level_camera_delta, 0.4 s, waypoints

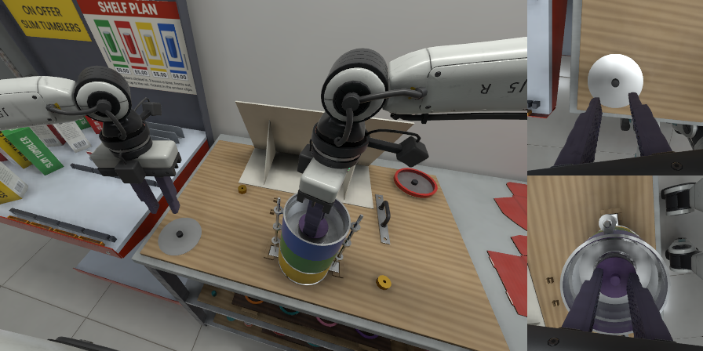R 97 353 230, 0 100 0, -50 0 -87, 32. L -222 391 293, 0 100 0, 100 0 0, 36. Base. Head 13 45. Camera 531, 0 71 71, 100 0 0

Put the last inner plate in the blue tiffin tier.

R512449498 L500546500500500500501 B500500500
